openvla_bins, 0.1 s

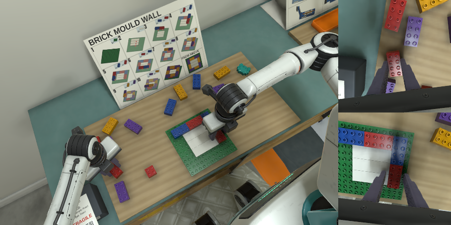R 176 73 821, 7 42 90, 87 -46 15, 45. L -196 195 798, 6 43 90, 66 -69 28, 30. Base. Camera 834, -6 -42 -90

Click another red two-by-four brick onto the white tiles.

125 117 124 128 130 133 90 133 122 120 128 129 130 0 128 128 128
